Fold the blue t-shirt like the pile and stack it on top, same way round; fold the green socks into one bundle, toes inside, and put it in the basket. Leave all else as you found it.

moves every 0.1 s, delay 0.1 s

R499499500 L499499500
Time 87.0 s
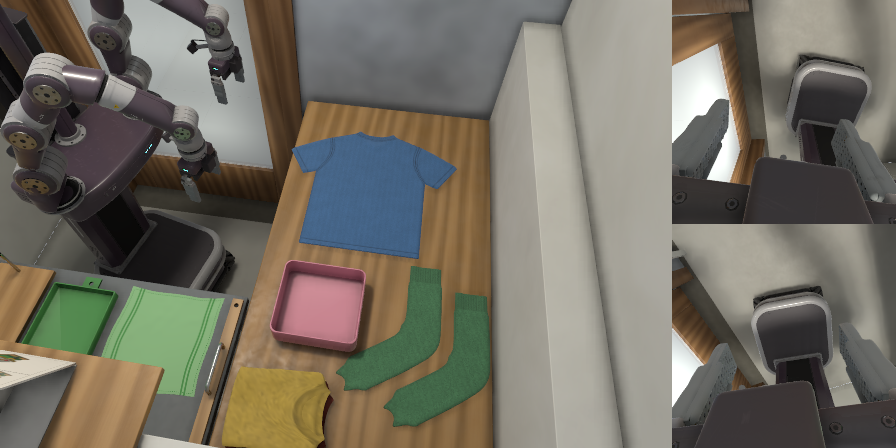C556 R408764456499600500463500407094e350669452 L418750535499600500463500407094e358658536

hold
R499500500
Re502497500 Le502496500
L499500500
Re503494500 Le504492500
Re504493500 Le505491500
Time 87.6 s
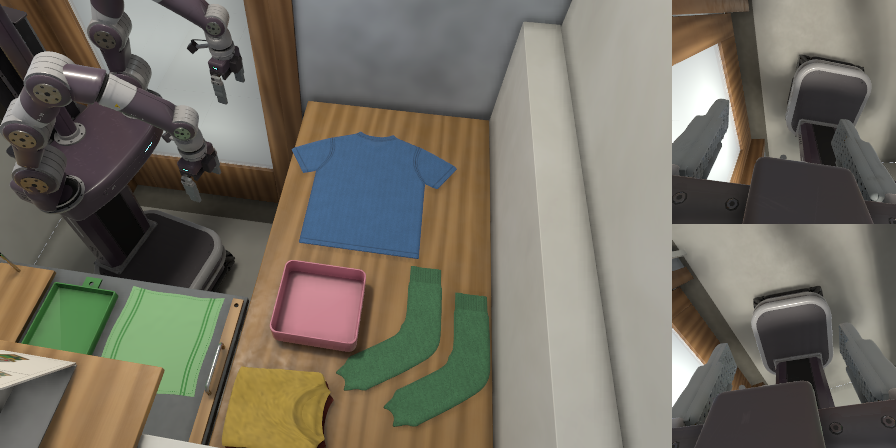C556 R408764456499600500463500407094e350668452 L418750536499600500463500407094e359657536

Re506491500 Le506489500
Re506492500 Le507489500
Re506491500 Le508487500
Re507490500 Le509487500
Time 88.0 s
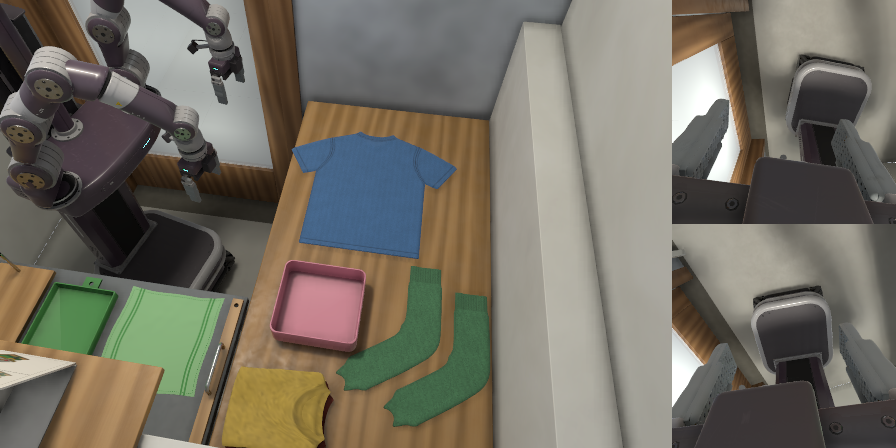C556 R408764456499600500463500407094e353665452 L418750536499600500463500407094e361653536

Re509489501 L499500499e510486500
R499500500e509489501 Le512485500
Re509489501 Le513484500
Re510489501 Le512485500
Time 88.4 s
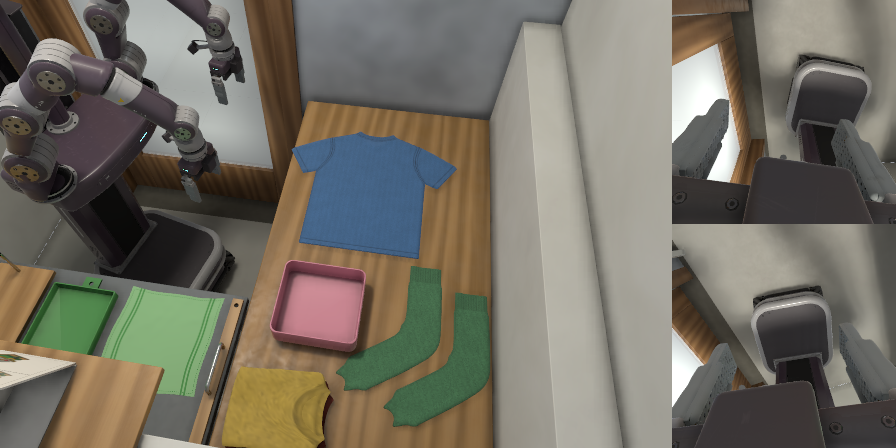C556 R408764456498600500462499407094e356661452 L418750535499600500463500407094e366647536

Re510489500 L499499500e512486500
Re509490500 Le513487500
Re509491500 Le513487500
Re509492500 L499499500e513488500
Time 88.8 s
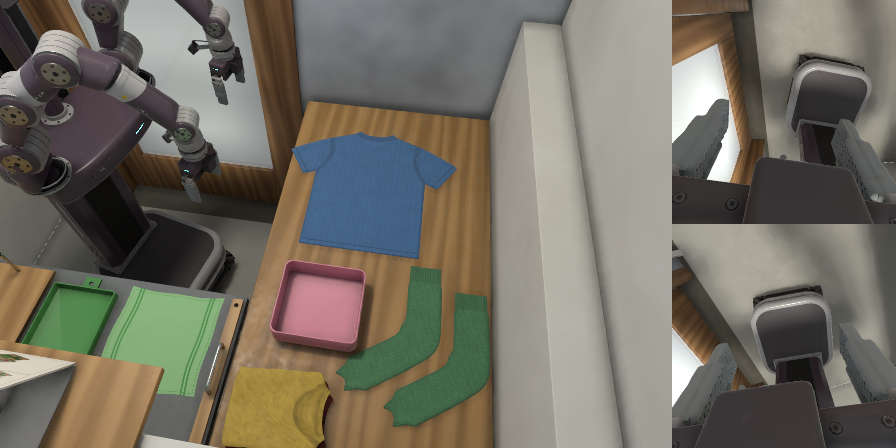C556 R408764456498600500462499407094e360656453 L418750535499600500463500407094e372641536

Re509492500 Le513489500
R500499500e508492500 Le513490500
Re508493500 Le512490500
Re508493500 Le512491500
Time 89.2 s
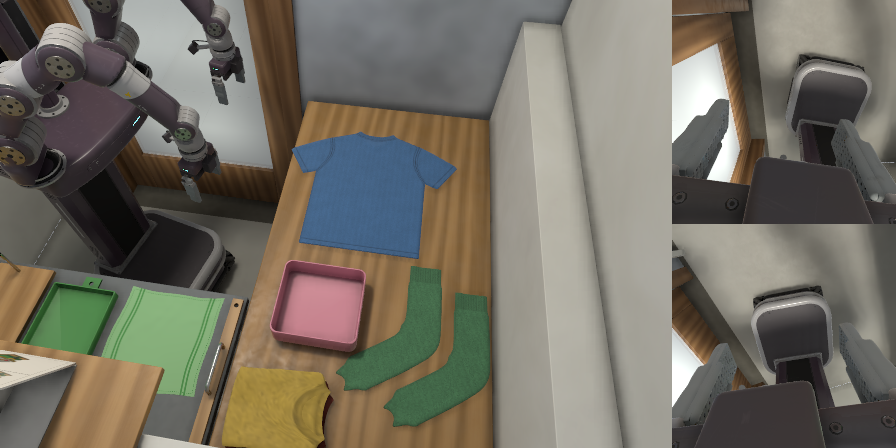C556 R408764456499600500462500407094e364653453 L418750535499600500463500407094e377636536

Re507493500 Le512491500
Re507493501 L499499500e512492499
Re507494500 Le512492499
Re507494501 Le512493499
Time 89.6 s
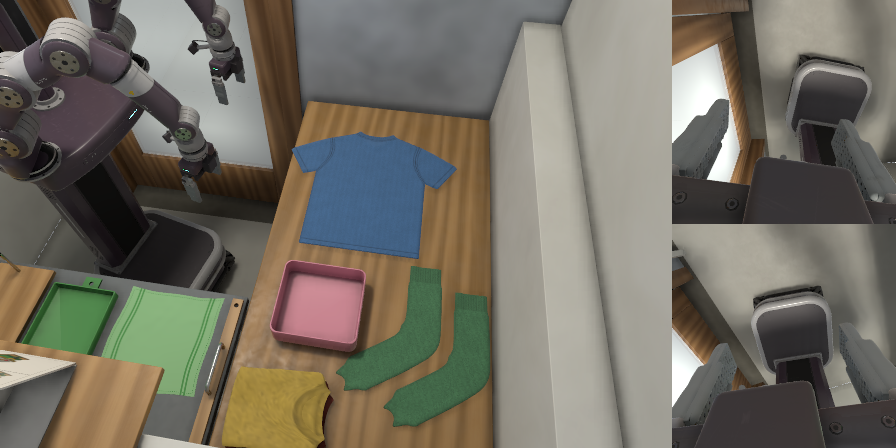C556 R408764457499600500462499407094e367650453 L418750535499600500463500407094e383633536

Re507494500 Le511493499
Re507495500 Le511494499
Re506495500 Le511494499
Re506496500 Le510495499
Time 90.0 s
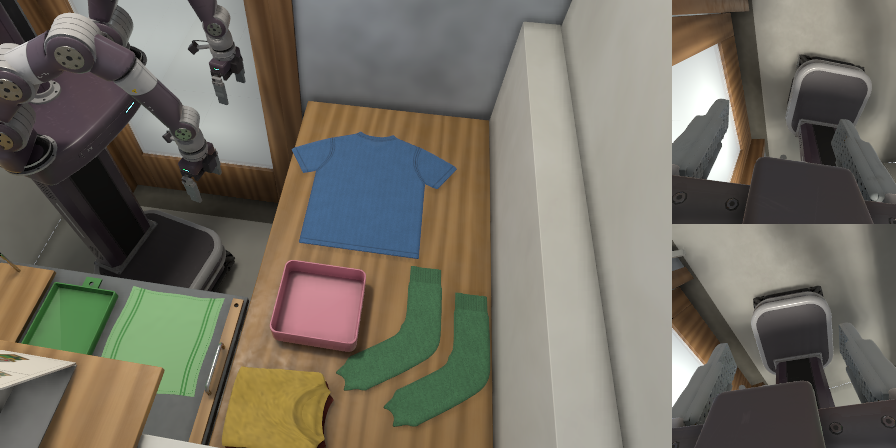C556 R408764457499600500462499407094e371648453 L418750536499600500463500407094e388630536

Re505496500 Le509495499
Re505496500 Le509496499
Re505496500 Le508496499
Re504497500 Le508497499
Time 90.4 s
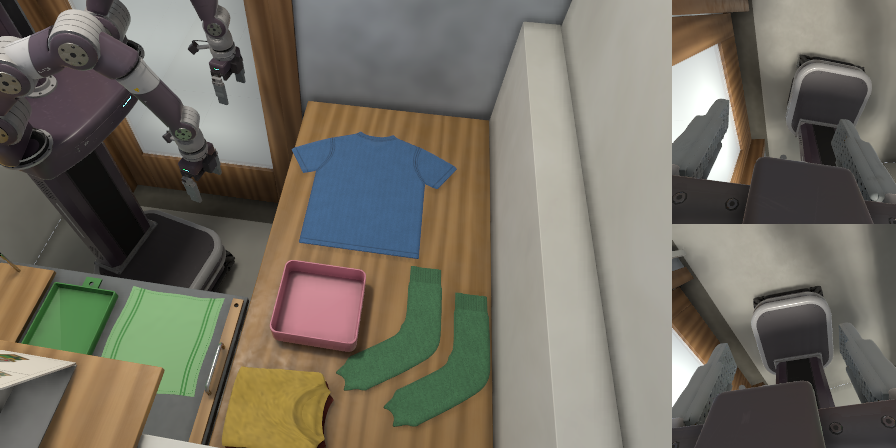C556 R408764456499600500462499407094e373646454 L418750536499600500463500407094e392628536

Re504497500 Le507497499
Re503497500 Le506497499
R499498499e503498500 Le506497499
Re503498500 Le505498499
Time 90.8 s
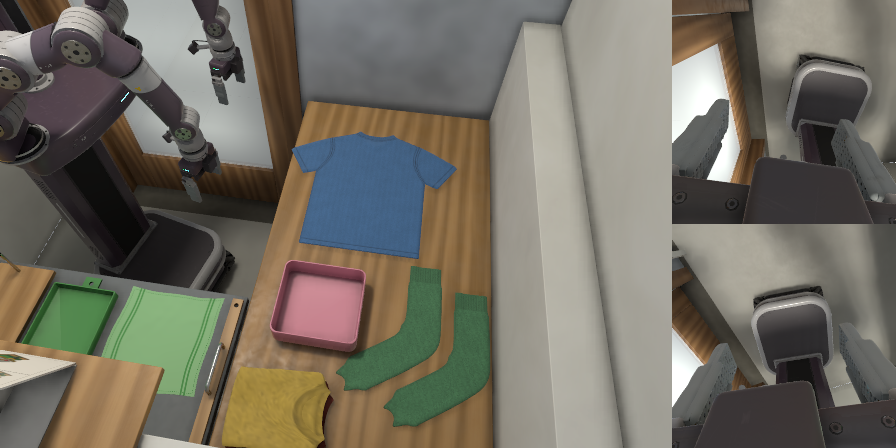C556 R408764456499600500462499407094e375645454 L418750535499600500463500407094e395627536

Re503498500 Le505498499
Re503498500 Le505498499
Re503499500 L500498500e504498499
Re502499500 Le504498499
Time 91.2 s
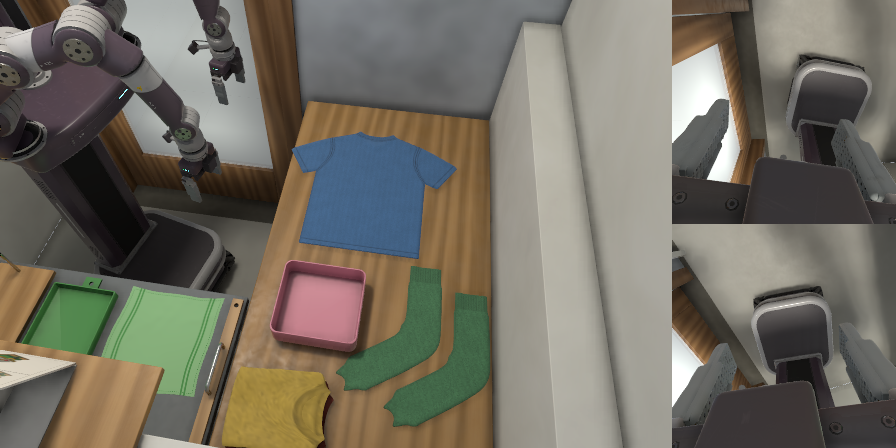C556 R408764456499600500462499407094e376644454 L418750535499600500463500407094e397626536

Re502499500 Le504498499
Re502499500 Le504498499
Re502499500 Le503499499
Re501499500 Le502499499
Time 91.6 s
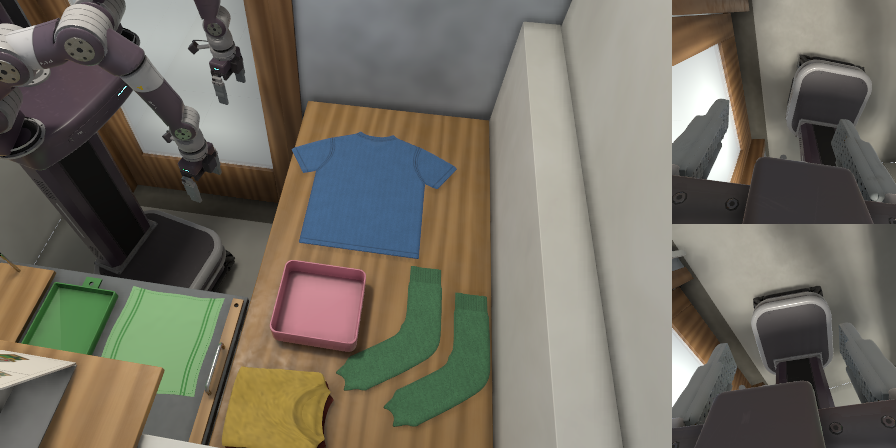C556 R408764456499600500462499407094e377644454 L418750536499600500463500407094e399625536

Re501499500 Le501499499
Re501499500 Le501499499
Re501499500 Le502499499
R499499500e501499500 Le502499499
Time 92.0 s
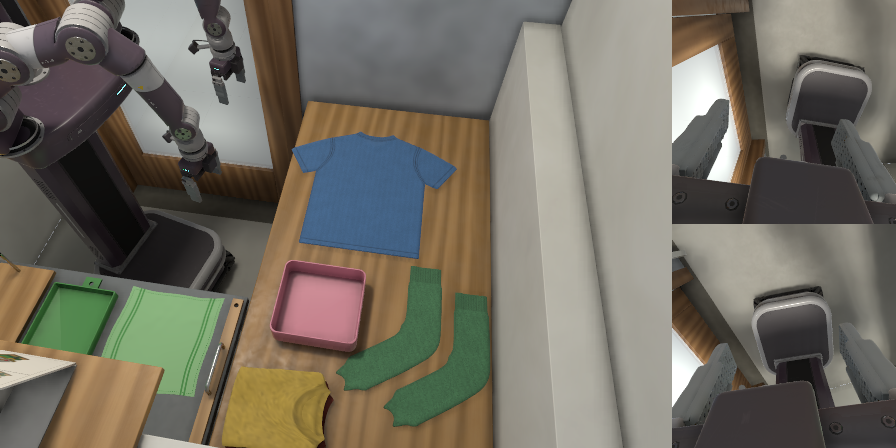C556 R408764456499600500462499407094e377643454 L418750536499600500463500407094e400625536

Re501500500 Le502499499
Re500500500 Le502499499
hold
hold
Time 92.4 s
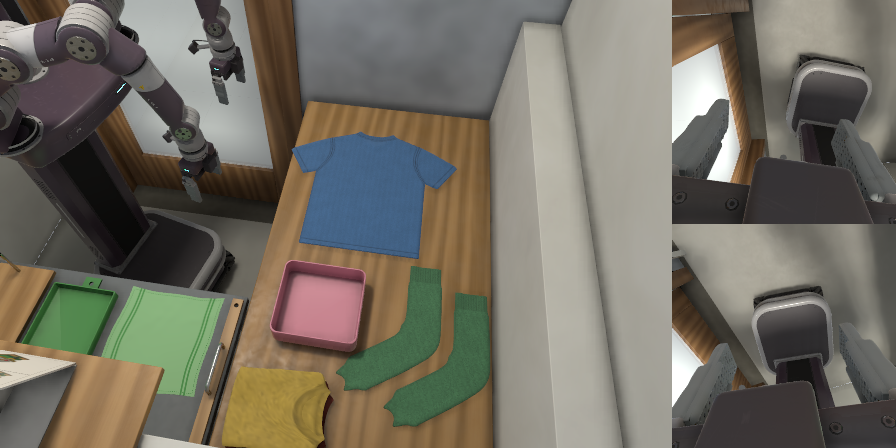C556 R408764456499600500462499407094e378643454 L418750536499600500463500407094e401625536

B505501501
B512501504
B521502507
B530504510
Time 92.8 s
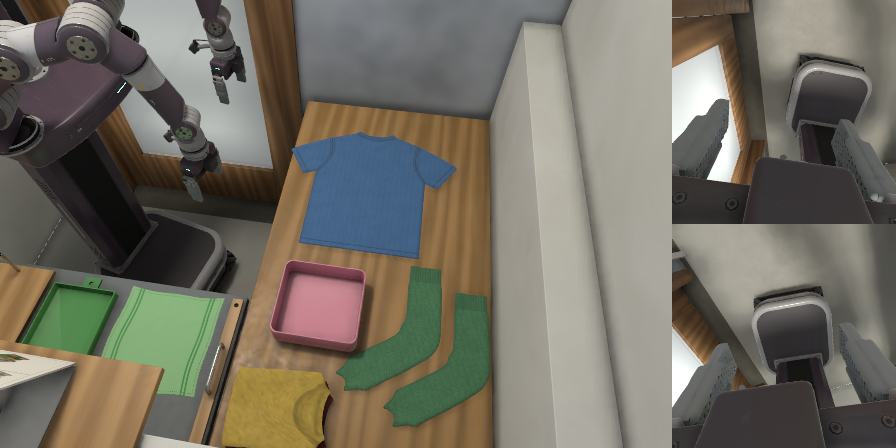C556 R410763457499600500463500407094e380643454 L419750536500600500464500407094e403625536

B539505512
B545506514
B551507517
B556507518
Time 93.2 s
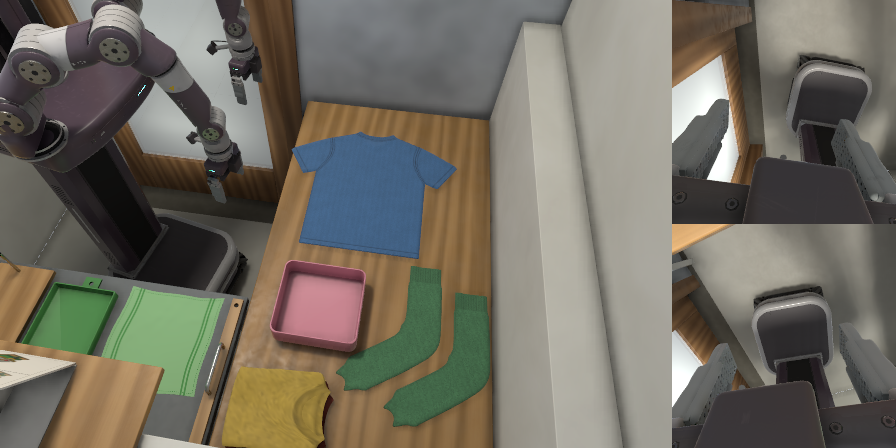C556 R427764456499600500466500406094e397643452 L434750535500600500467500406094e417625535

B561508519
B563508520
B564509521
B564509521
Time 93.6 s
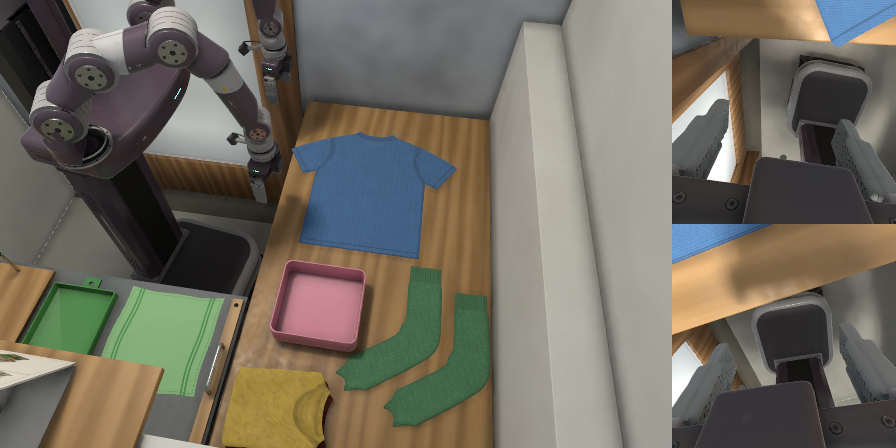C556 R454764456499600500472500404094e425643451 L457750536499600500472500404094e439625534

B563508520
B561508519
B558507518
B553507517
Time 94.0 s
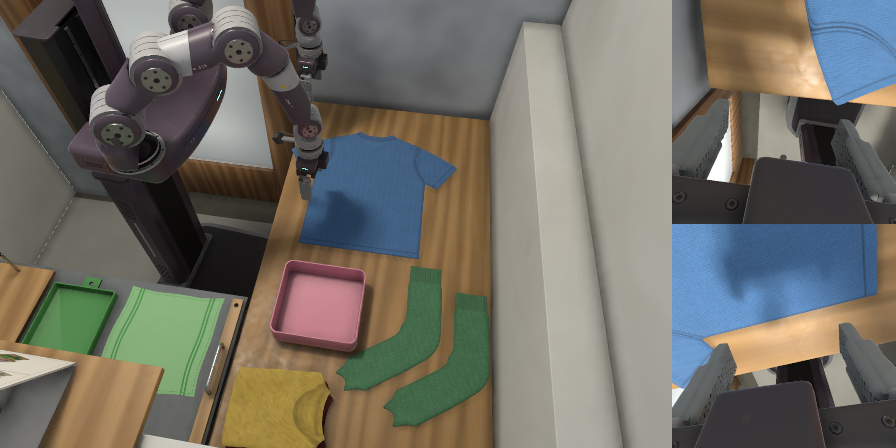C556 R483764458499600500477499403094e453643451 L481750538499600500478500402094e463625536

B546506515
B539505513
B531504510
B523503507
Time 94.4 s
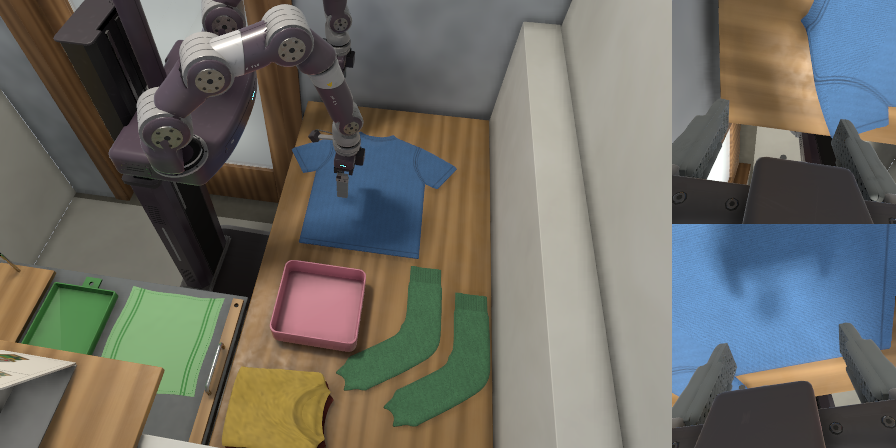C556 R505764461499600500482499402094e475643453 L499750541499600500483500401094e481624537

B515502505
hold
hold
hold
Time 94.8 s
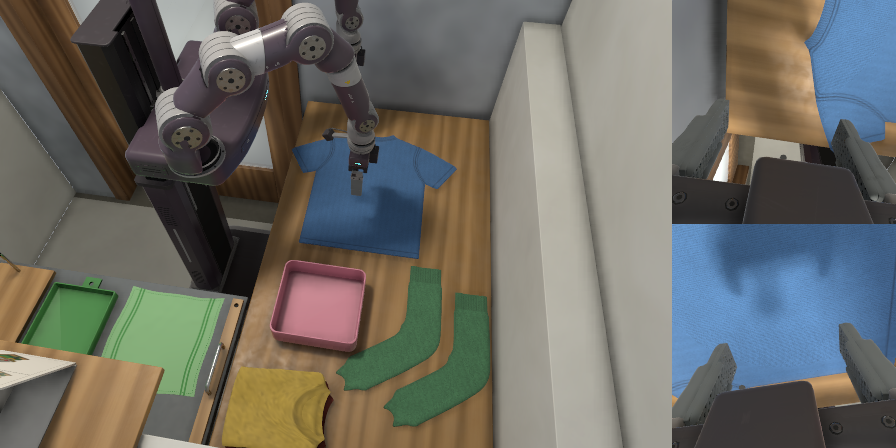C556 R512764462499600500483499401094e483643453 L505750542499600500484500401094e487624538

hold
hold
hold
R498500498500498500500 L498500498500502500500
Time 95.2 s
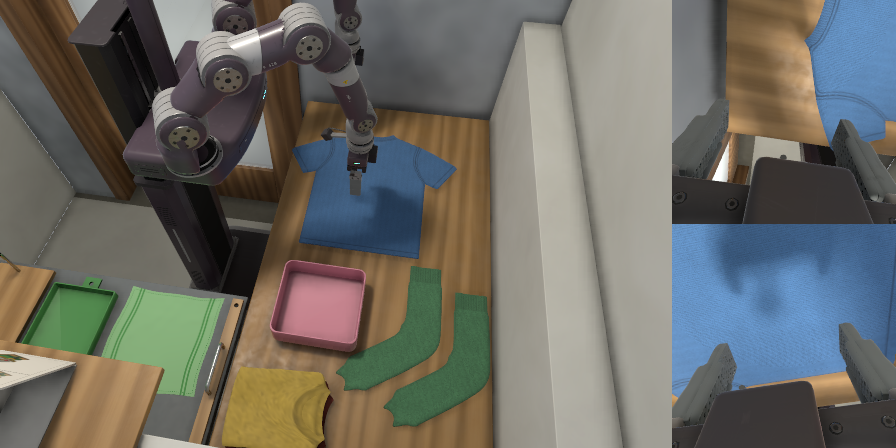C556 R511764462499600500483499401094e483643453 L504750542499600500484500401094e487625538

R495500497500496500497 L495501496500504500500
R494501496500495500500 L494502495500505500500
R494502495500494500500 L494504494500506500496
R493502494500492500500 L494505493500508500500
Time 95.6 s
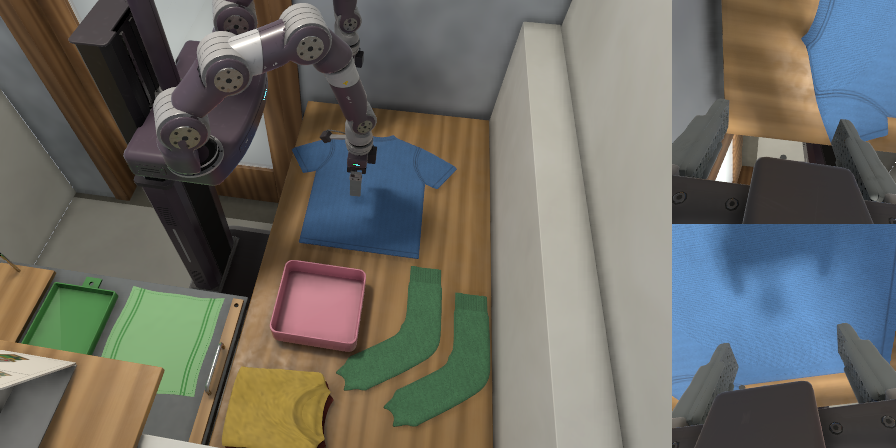C556 R510764462499600500488499401091e483643453 L503751541499600500480500402094e488625538

R492503493500490500494 L493506492500510500497
R491503492500489500500 L491506491500511500500
R490503492500488499497 L490507491500512499497
R489504492500487499500e500500498 L490507490500513500500e501507493
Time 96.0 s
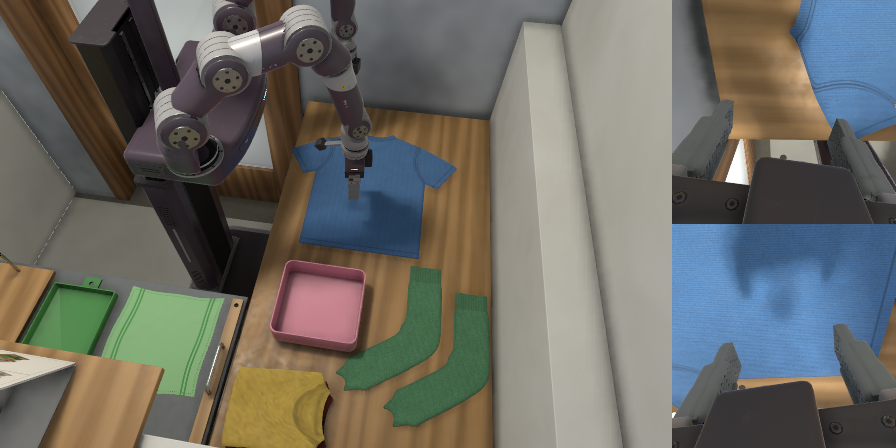C556 R508766459498600500500500400085e483643452 L501753538499600500468500405087e489627536

R488504491500486500496 L490508489500513500497
R488504490500486500500 L490509488500514500500
R488504490500485500496 L489509487500515500497
R487506490500484500500 L488509487501515499500
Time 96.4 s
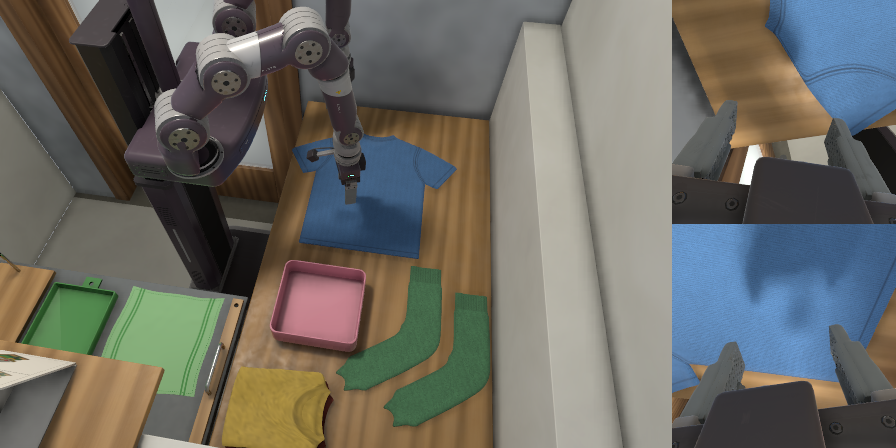C556 R503768455499600500523500403078e483643450 L497757533499600500448499415080e491630533

R486506489500484500495 L488509487501516499496
R486505489500484500500 L488510487500517500500
R486505489500483500496 L488510487500517500497
R487506489500483500500 L488510487500517500500
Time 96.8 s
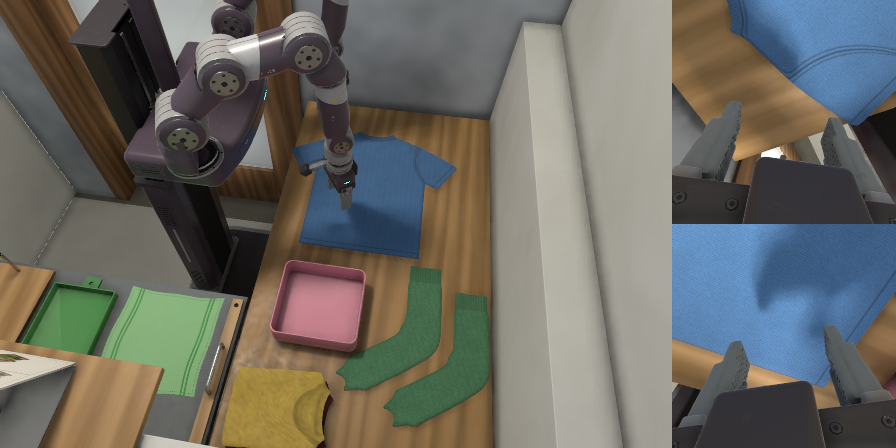C556 R498770451499600500545500411069e483644448 L492762528500600501429500430073e493634527

R486506488500483500495 L487510487500517500496
R485506488500483500500 L487511486499517500500
R486505489500483500496 L488511486499517500497
R487505490500483500500 L489510487500516500500
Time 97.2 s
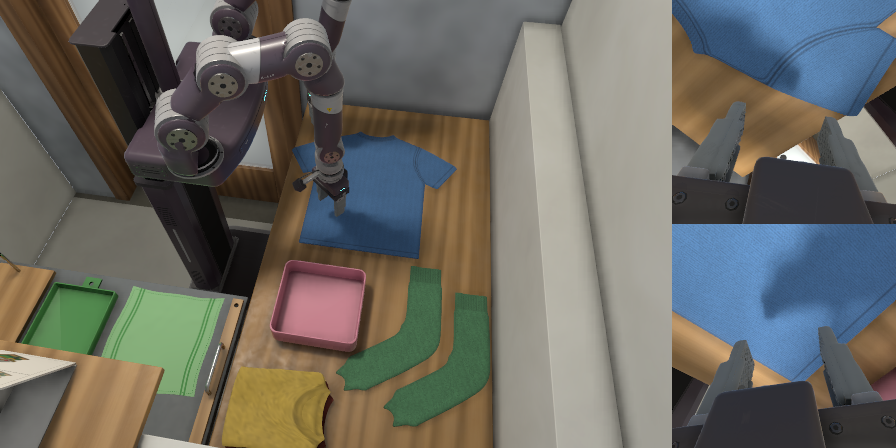C556 R492773446499600500567500426060e484646445 L487767522500600501413500450066e495640521

R487505490500484500496 L488509487500516500496
R487505490499485499500 L488509487500516500500
R488505490499485499497 L489509488500515499497
R488504490500485500500 L489509489499514500500
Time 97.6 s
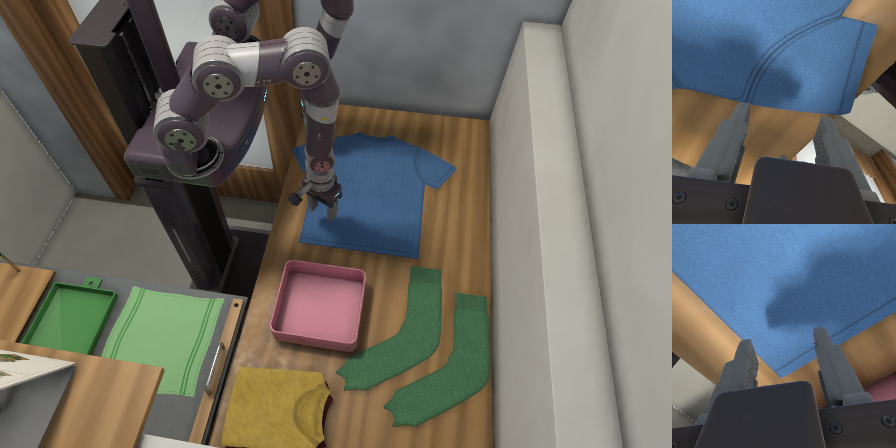C556 R487776442500600500583500444052e483648441 L483771517500600501404500473059e496645513

R488504491500486500497 L490508489499514500500
R489504492500487500500 L490508490500513500500
R490504492500488500497 L491508490500512500496
R491503493499489500500 L492507490499511500500
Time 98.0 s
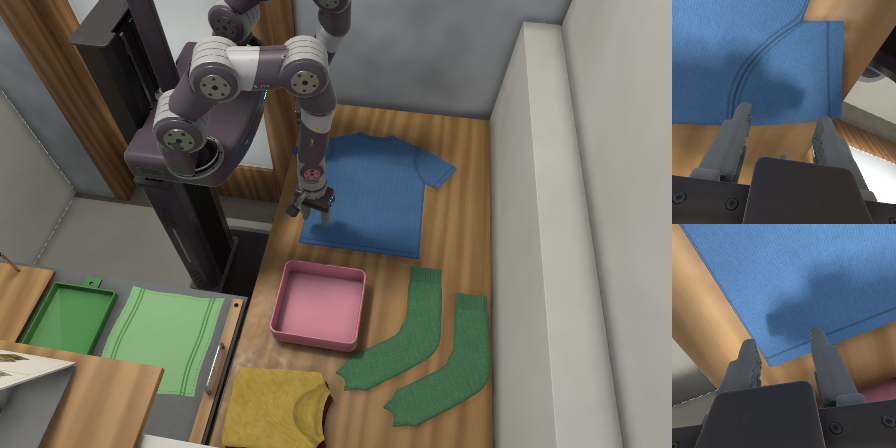C556 R483777438500600500592500461046e483650438 L479775513500600501400500491056e496651506

R491503494499490500500 L492506491499510500500
R492502495500491500500 L493505493499509500500
R493502495500492500497 L494504495500508500497
R495502496500494500500 L495503496500506500500
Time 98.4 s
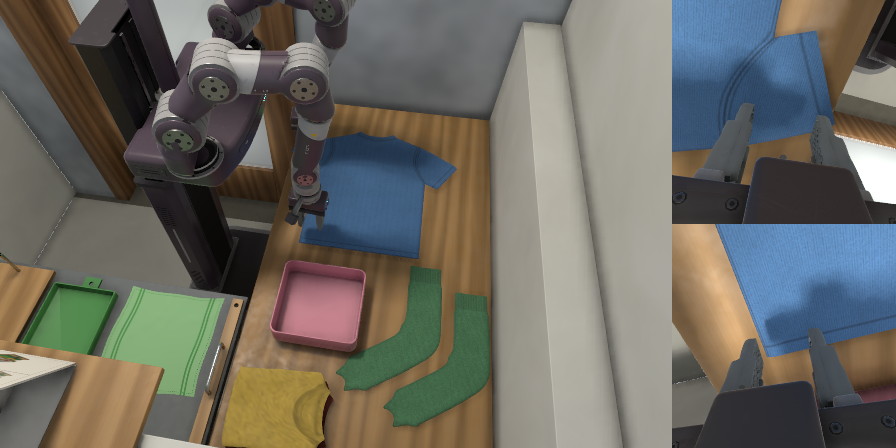C556 R479779435500600500598500478043e483652435 L475778508500600500400500508052e495654500

R496501498500496500500 L496502497500504500500
R497500499 L497501498
Re442502500
Re442502500
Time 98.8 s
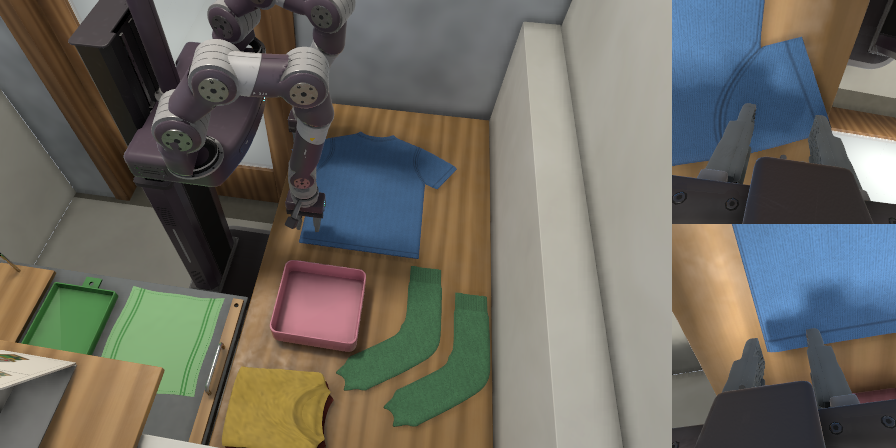C556 R477780434500600500599500484040e483653434 L474779507500600500401500515049e494656497

Re442502500
Re442502500
Re442502500
Re442502500
Re442502500
Re442502500
Re441501500 L499500501
Re441501501
R499499501
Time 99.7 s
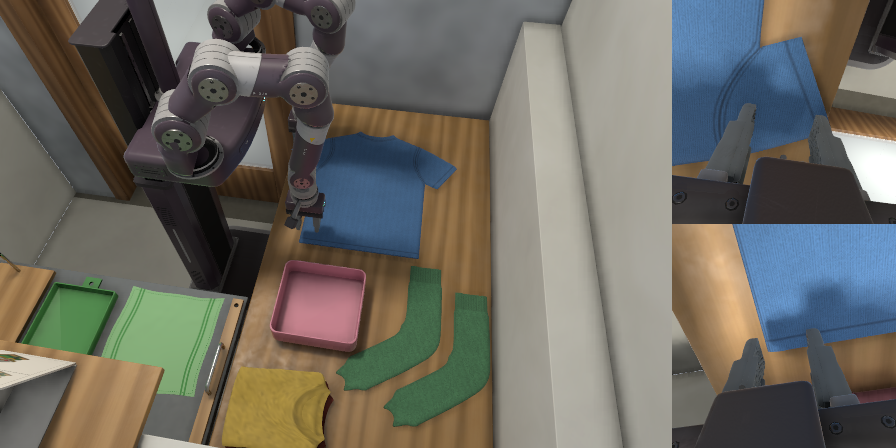C556 R477780434500600500599500484040e483653434 L474780507500600500401500515049e494656497

Re441501501
Re441502500
Re441502500
Re441502500
Re441502500
Re441502500
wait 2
R499501499 L498501500
R499503499 L498503500
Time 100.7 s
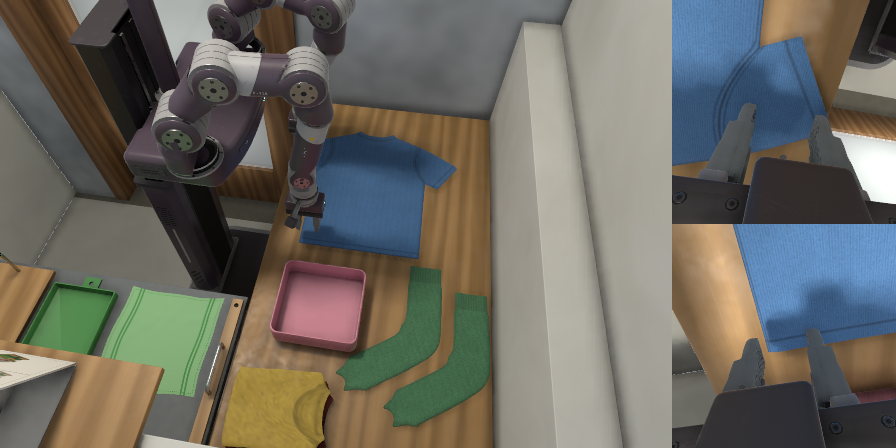C556 R477780434500600500599500484040e483653434 L474780507500600500401500515049e494656497

R499505499 L499506500
R499507498 L499508501
R500509497 L498509501
R499510498 L498509500
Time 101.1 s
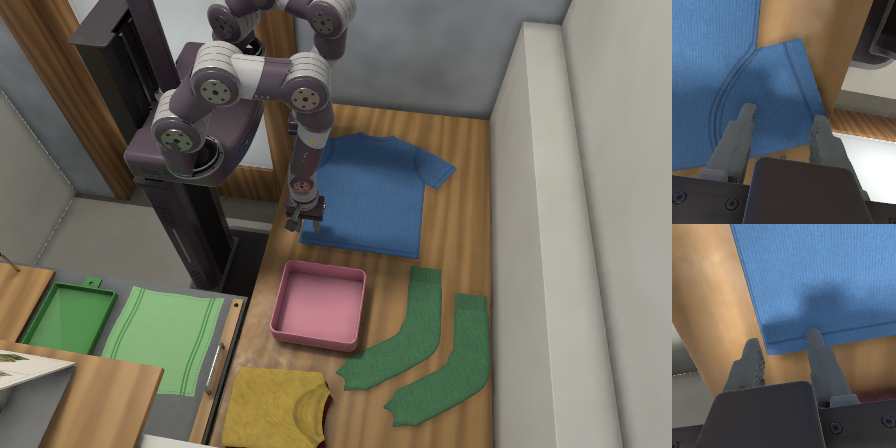C556 R477783433499600500599501484040e484655433 L474783507500600500401500515049e495659497

R500509498 L499509500
R499507498 L499508500
R500505498 L499506501
R500504499 L499503501
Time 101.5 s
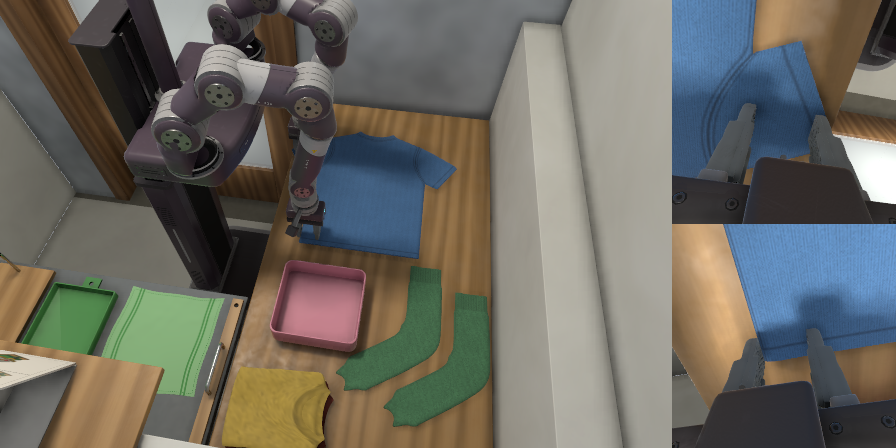C556 R477787432499600500599501484040e485659432 L473787507500600500401500515049e496664496

L499501500
L499500500
R499499500
hold
hold
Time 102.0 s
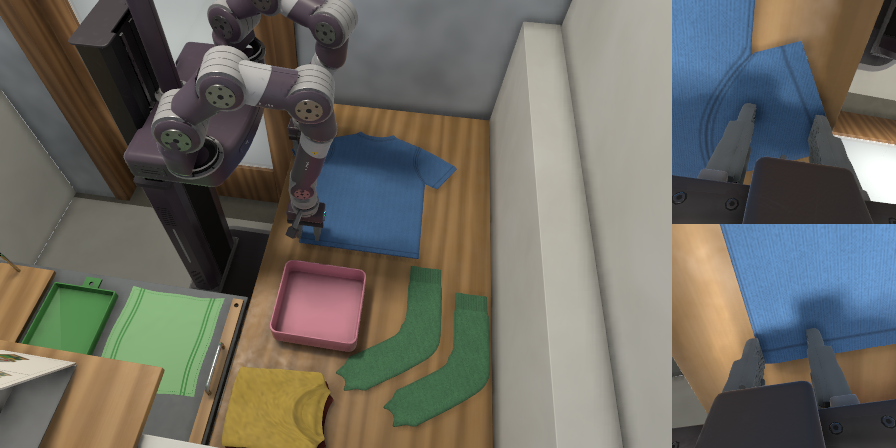C556 R477788432500600500599500484040e486661432 L473787507500600500401500515049e496665496

hold
L499499500
L499498500
hold
L500499500
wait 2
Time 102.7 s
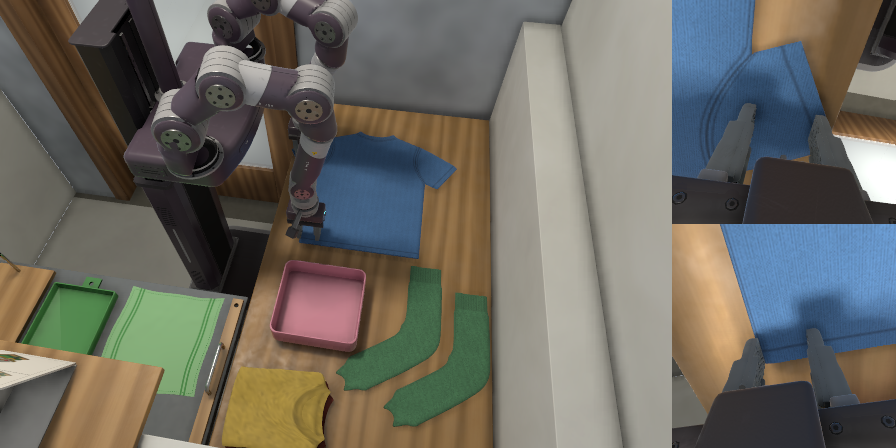C556 R477788432500600500599500484040e486661431 L473787507500600500401500515049e496665496

R499501500 L499501500
R499503500 L499503500
hold
hold
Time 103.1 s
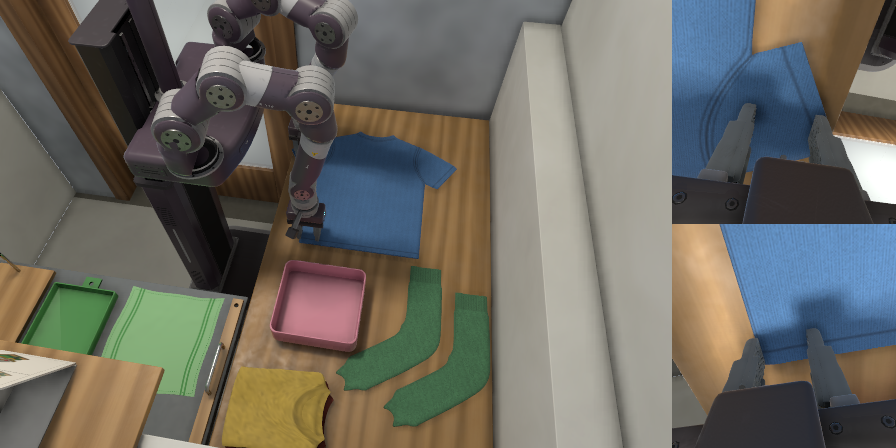C556 R477788432500600500599500484040e486661431 L473788507500600500401500515049e496665496

hold
R499501501 L499501500
R499502501 L499502500
hold
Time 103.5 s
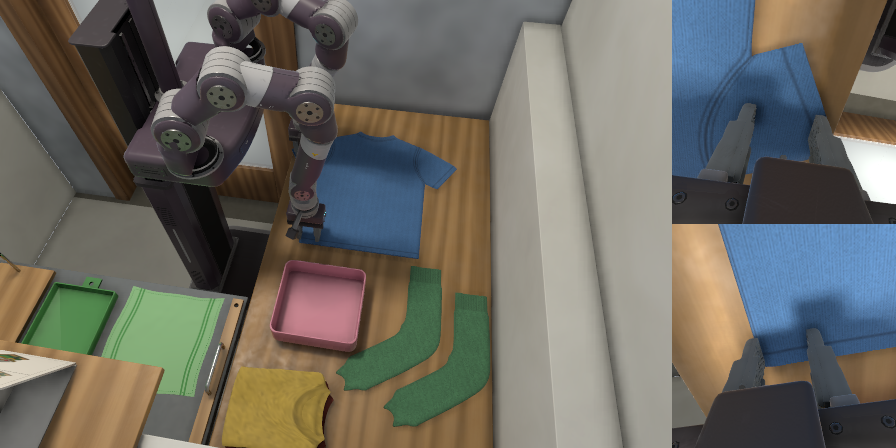C556 R477789432500600500599500484040e486662432 L473789507500600500401500515049e496666496

hold
hold
R500500500 L499501500
R500502500 L499502500
R500502500 L499503501
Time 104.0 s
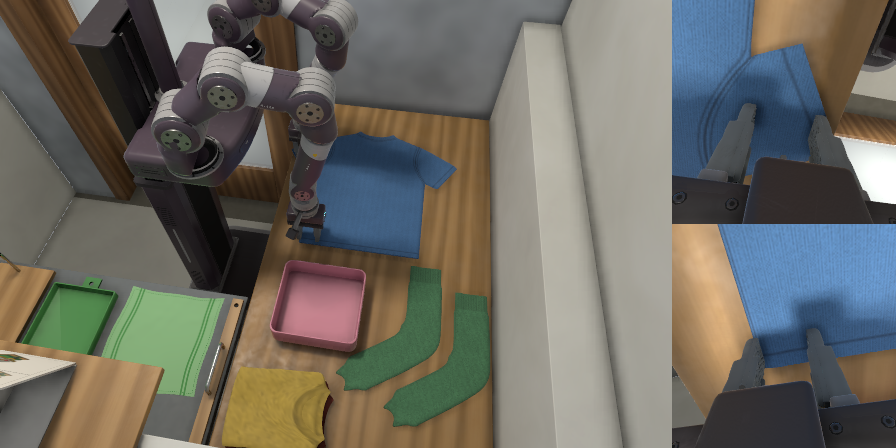C556 R477789432500600500599500484040e486662432 L473789507500600500401500515049e496666496

R501501500 L499503501
hold
R500501500
hold
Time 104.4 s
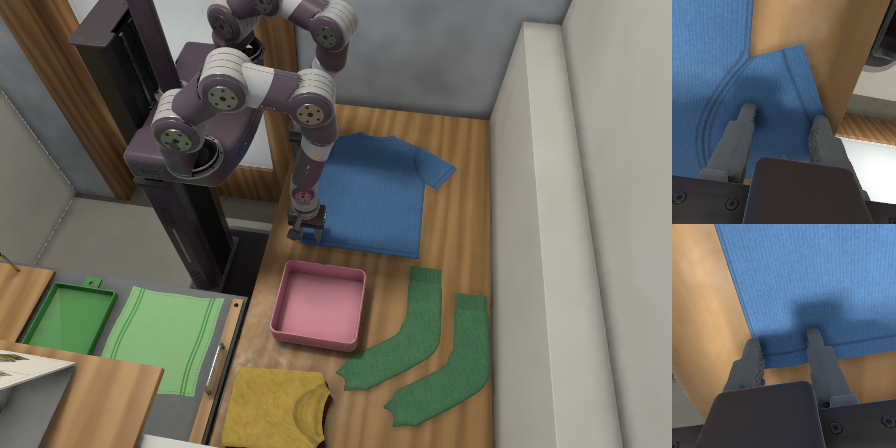C556 R477790432500600500599500484040e486663432 L473790507500600500401500515049e496667496

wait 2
R501500500500500500495 L501502500500500500494
R502500500500500500490 L502502500500500500490
R501501500 L503501500
R502501500500500500495 L503501500500500499491
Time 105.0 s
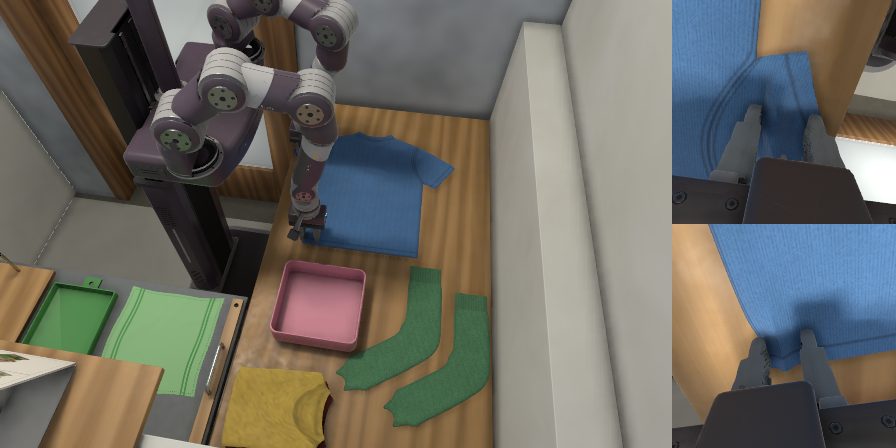C556 R478790432500600500599500484030e486663431 L474790507499600500401499515040e497667496

R503500500 L503501499
R502500499500500500495 L503501499500500499494
R502501499 L504501499
R502501500500500500495 L504501500500500500494
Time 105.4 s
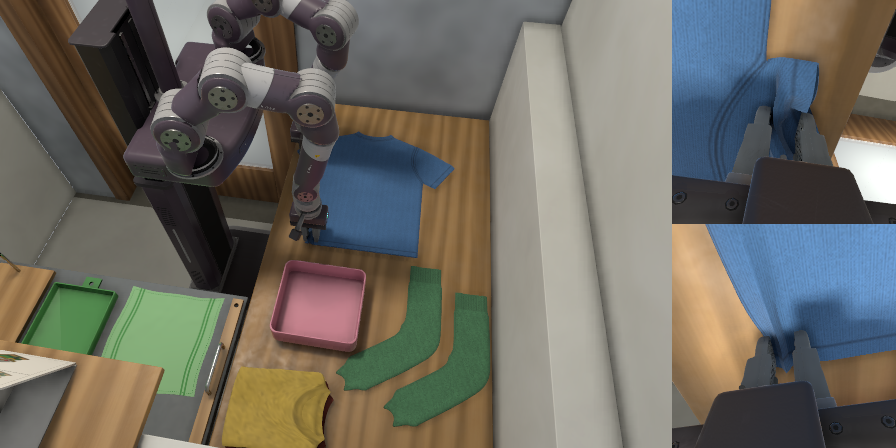C556 R479790432499600500599501484020e486663431 L475790507500600500401500515025e497667496

R502500500 L503501500
R502500500500499500495 L503501500500500499494
R502501500 L504501499
R502501500500500499497 L504501499500500500495
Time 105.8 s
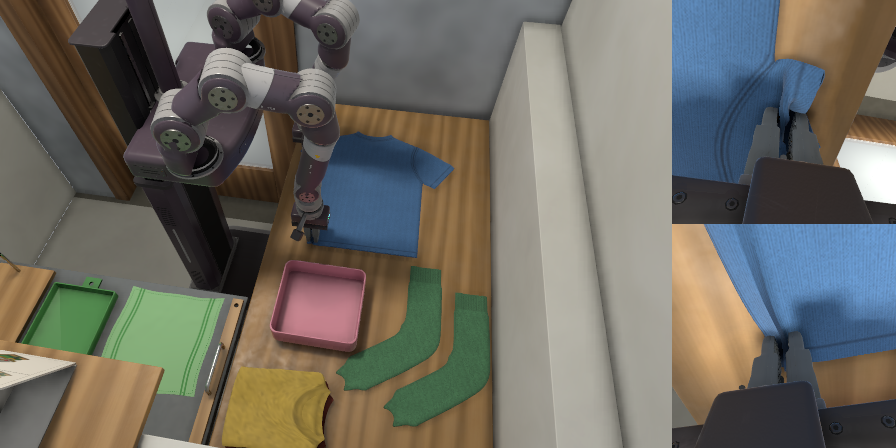C556 R480790431499600500599501485010e487663431 L476790507500600500401500515013e497666497

L503501499
R502501500 L503501500500500499495
R502501500 L503501500
R502501500 L503501499
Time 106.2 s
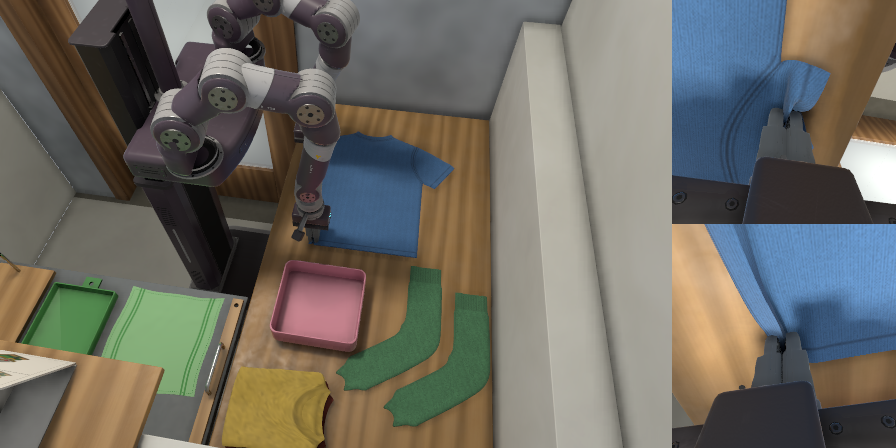C556 R481790431500600500599500484006e487663431 L477790506499600500401499515004e497666497

hold
hold
L501501500
hold
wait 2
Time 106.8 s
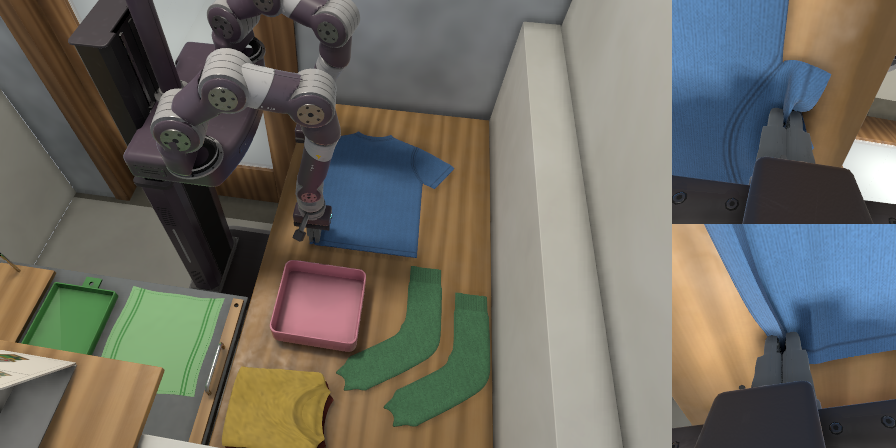C556 R481790431500600500599500484006e487663431 L478790506500600500401500515004e498666498

R500500500500500501500 L500499500500500500500
R500499500 L501496500500500501500
R500497500500500502500 L501492500501500502500
R500495500500500503500 L501488500501500502500
R500494500500500503500 L502485500501500502500
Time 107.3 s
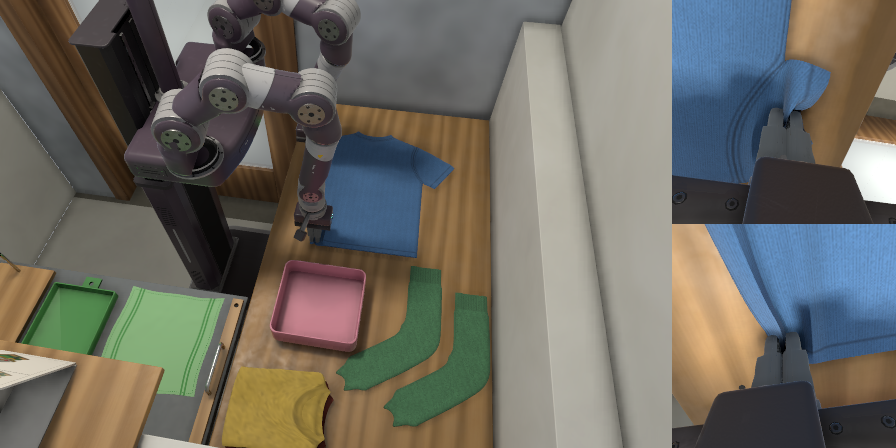C556 R482790431498600500599502484005e487662431 L479788506498600501401498515004e498664498

R501494500500500504500 L504484500501500503500
R502493499500500505500 L508482499501500504500
R504492499500500505500 L511481498502501504500
R505492499500500506500 L515480497502501505500
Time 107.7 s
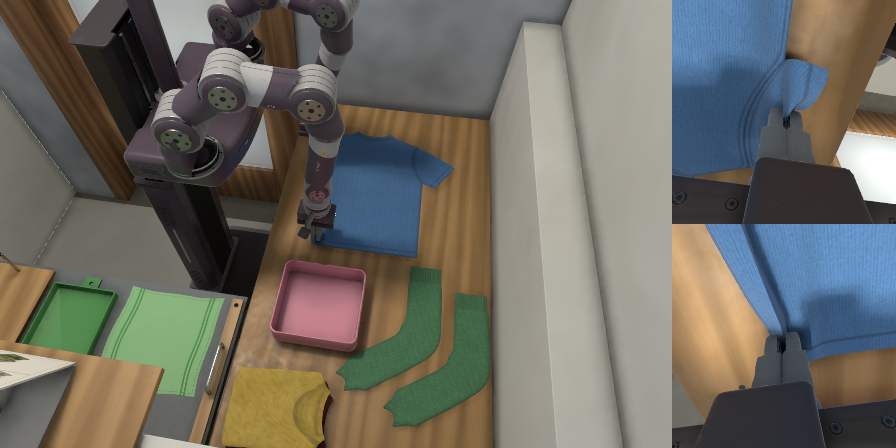C556 R482787431492600500598508484005e487660431 L481781506494600502401494515004e497655500

R506492500500500506500 L518481497502500505500
R507492499500500507500 L522482497502500505500
R509492499500500507500 L525484496502500505500
R509493498501500507500 L528487495501500506500
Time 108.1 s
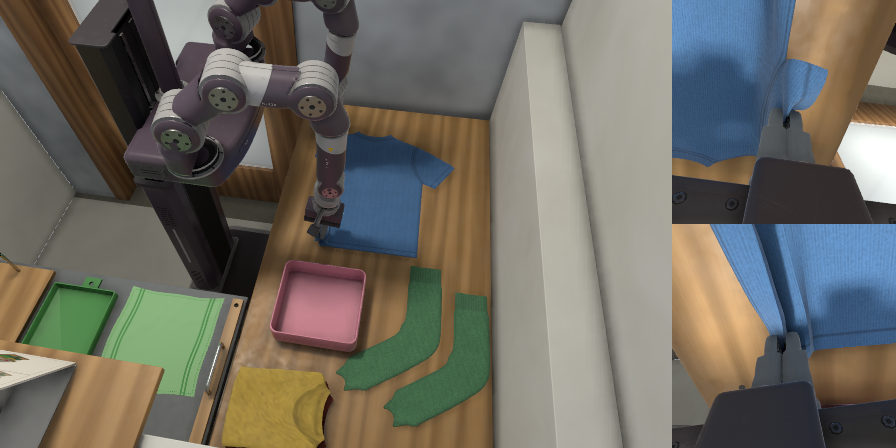C556 R485784431484599501598516484005e488657431 L488774505488599505402488515004e496646502

R510495498501500507500 L529491495501500506500
R511496498500500507500 L530495495501500506500
R510497498500500507500 L530499496502500505500
R509499499501500507500 L529503496502500505500
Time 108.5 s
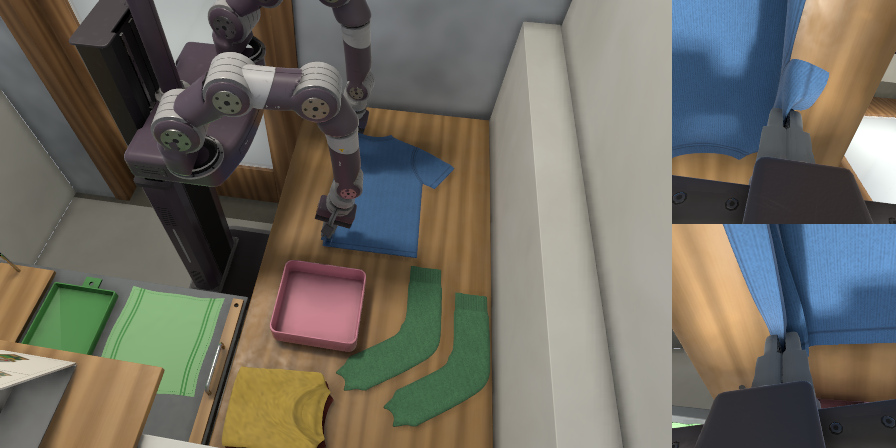C556 R490782430472596501595527485005e489658430 L502769503479597507404478515004e498646504

R509501499501500507500 L527506496501500505500
R508502498500500507500 L523510496501500505500
R506503498500500506500 L520513497501500504500
R504504499500500506500 L516515498501500504500
